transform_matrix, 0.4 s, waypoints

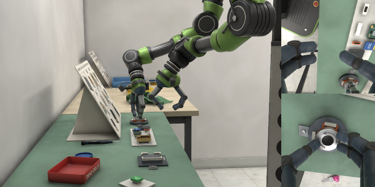R 462 -33 42, 0 0 -100, 62 -79 0, 27, tips 0 -22 144, 12 22 146, -12 22 146. L 295 100 93, 0 0 -100, 92 39 0, 34, tips 0 26 129, 12 -25 131, -12 -25 131. Base. Camera -63 1387 356, 34 -93 -15, -94 -34 -2
right matrix: 0.785 0.619 -0.002 0.462 0.619 -0.785 0.001 -0.033 -0.001 -0.002 -1.000 0.042; gripper: 0.027; thumb: 0.000 -0.022 0.144; index: 0.012 0.022 0.146; middle: -0.012 0.022 0.146
left matrix: -0.388 0.921 0.000 0.295 0.921 0.388 0.003 0.100 0.003 0.001 -1.000 0.093; gripper: 0.034; thumb: 0.000 0.026 0.129; index: 0.012 -0.025 0.131; middle: -0.012 -0.025 0.131
base: 0.000 0.000 0.000

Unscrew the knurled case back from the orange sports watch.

right matrix: 0.701 0.713 -0.003 0.462 0.713 -0.701 -0.001 -0.033 -0.003 -0.001 -1.000 0.041; gripper: 0.012; thumb: 0.000 -0.016 0.143; index: 0.012 0.017 0.145; middle: -0.012 0.016 0.145
left matrix: -0.388 0.921 0.000 0.295 0.921 0.388 0.004 0.100 0.003 0.001 -1.000 0.093; gripper: 0.035; thumb: 0.000 0.027 0.129; index: 0.012 -0.026 0.130; middle: -0.012 -0.026 0.130
